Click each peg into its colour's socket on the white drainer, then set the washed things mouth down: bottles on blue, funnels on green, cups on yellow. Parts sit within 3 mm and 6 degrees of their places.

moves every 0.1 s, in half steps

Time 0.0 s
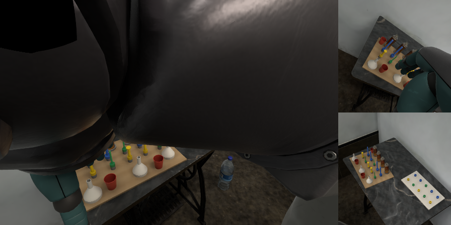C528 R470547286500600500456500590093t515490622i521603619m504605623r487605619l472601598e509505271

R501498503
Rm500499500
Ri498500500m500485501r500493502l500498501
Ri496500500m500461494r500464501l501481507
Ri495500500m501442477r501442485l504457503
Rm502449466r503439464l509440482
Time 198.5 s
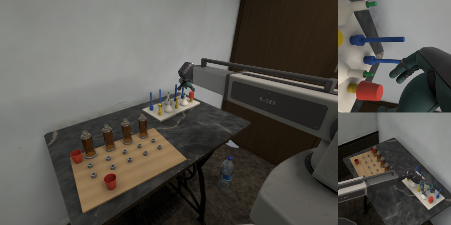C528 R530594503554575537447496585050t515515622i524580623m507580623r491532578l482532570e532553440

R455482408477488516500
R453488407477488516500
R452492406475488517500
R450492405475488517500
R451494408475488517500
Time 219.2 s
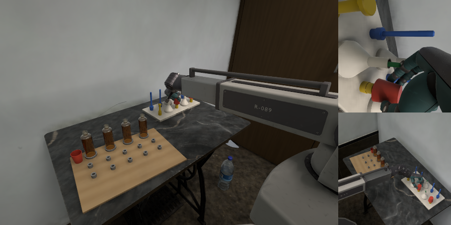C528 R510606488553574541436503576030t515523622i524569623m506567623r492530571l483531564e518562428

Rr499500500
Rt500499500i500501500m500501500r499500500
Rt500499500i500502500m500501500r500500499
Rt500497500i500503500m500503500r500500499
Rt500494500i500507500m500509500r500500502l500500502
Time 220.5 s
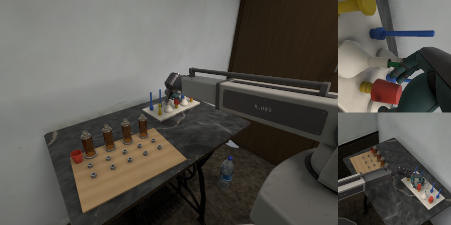C528 R510606488552574541436503576051t515515622i524580623m506580623r491531578l482533569e518562428

Rl500500503
Rl500500501
Rl500500501
Rl500500501
hold
R500500500t500502500i500499500m500498500
Rt500505500i500496500m500495500
Rm500495500
Ri500496500m500495500
Ri500494500m500495500
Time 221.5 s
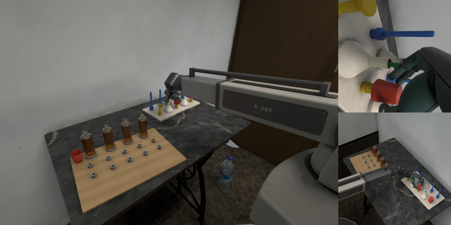C528 R510606488553574541436503576041t515519622i524575623m506574623r491531578l482532570e518562428

Ri500494500m500495500
Rt500503500i500494500m500495500
Rt500505500i500494500m500495500
Rt500505500i500494500m500495500
Rt500506500i500494500m500495500
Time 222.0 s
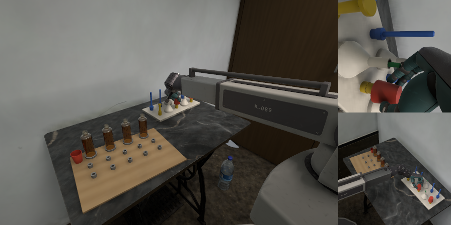C528 R510606488552574541436503576030t515522623i524567623m506567623r491531578l482532570e518562428

Rt500500499i500499500m500495500
Rt500505498i500496499m500498499r500500499
Rt501508498i499495499r500499496l501500498
R502498501l501499496
Rm500498499r500499496
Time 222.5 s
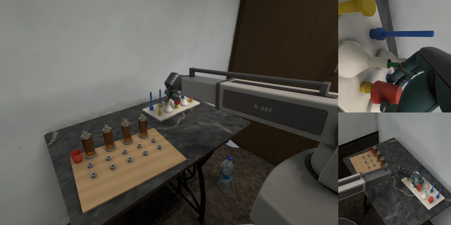C528 R510606488552574541436503576029t515523622i524566623m506566623r491531576l482532567e518562428

R502498501r500499496l501499497
hold
Rr500499496l501500498
hold
R501500503499500502500
R501498506498500511500
R503498509496500517500
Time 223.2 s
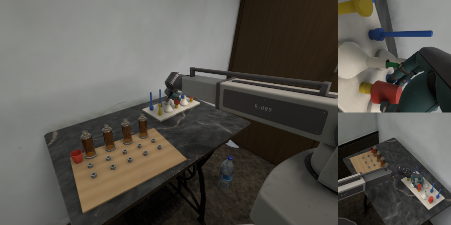C528 R510606488550576541436501576028t515523622i524566623m506566623r492529572l483531564e519561428

R504500508497500512500
R501502503498500506500t501505499i500496499
R500502500t500502500i500499500m500499500
Rt500499500i500501500m500501500r500500501
Rr500500501
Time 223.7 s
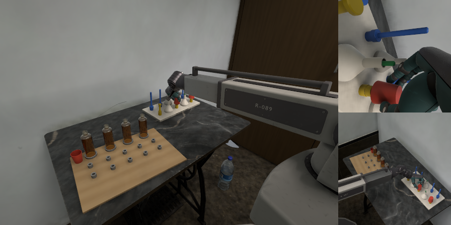C528 R510606489545580540436499577030t515522622i524567623m506566623r492529572l483531564e521561429

Rt500499500i500501500m500501500r500500499
Rt500499500i500501500m500501500r500500499
Rt500497500i500503500m500503500
Rt500494500i500508500m500509500r500500501l500500502
Rt500492500i500511500m500511500r500501503
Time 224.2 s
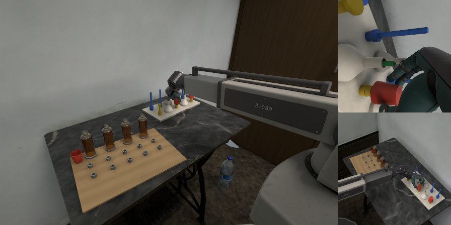C528 R510606489545580540436499577041t515517622i524573623m506573623r492529573l483531564e521561429

Rt500494500i500509500m500509500l499501504
Rt500498500m500505500r500501503l500502504
Rt500501500r500501503l500501502
Rl500501502
Rl500500502
Rl500500503
Rl500500502
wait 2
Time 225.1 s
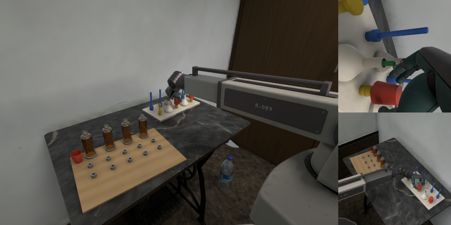C528 R510606489545580540436499577050t515515622i524580623m506580623r492531578l482532570e521561429

R500488500
R498472496m500501500
R493450488494500506500
R488436478488498511500
R483448465481496518500
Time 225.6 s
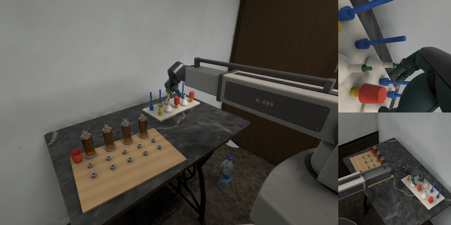C528 R507595485540584535435500576051t515515622i524580623m506581623r492531578l482532570e522551428

R476472453476496525500
R474486449472496527500
R475490447471496526500
R474492449471496526500
R474494449471496529500
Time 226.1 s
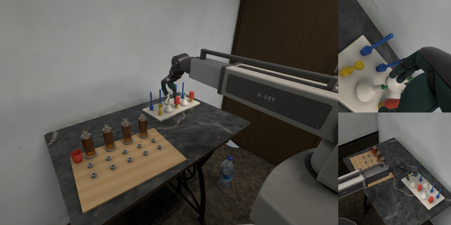C528 R499591470517598514432502573051t515515622i524580623m506581623r492531578l482532570e526542425

R475496447471496529500
R475496447470496528500
R474498449470496528500
R474498449471496529500
R474498449472496527500
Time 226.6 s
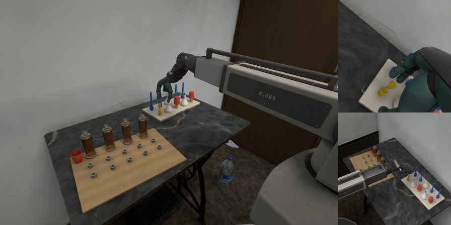C528 R491590455491599488429502570051t515515622i524580623m506581623r492531578l482532570e531541423

R474500449471496526500
R474500449470496528500
R474500449470496528500
R475500447471496526500
R474500449471496526500
